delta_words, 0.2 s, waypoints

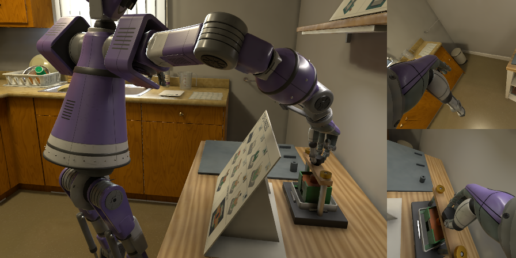R 367 332 834, -1 100 1, 74 0 67, 30, tips 15 26 124, 25 71 126, 7 71 125, -10 41 61. L -183 235 1522, 0 100 0, -62 0 -79, 96, tips 15 12 123, 21 -106 124, 4 -106 125, -13 -107 122. Base. Camera 1356, 0 29 96, 100 -2 0

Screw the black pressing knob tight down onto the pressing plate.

R right 1 up 1 near 1 cw 13 close 15t502513497i498491498m500493498r500500498 L right 0 B500500500
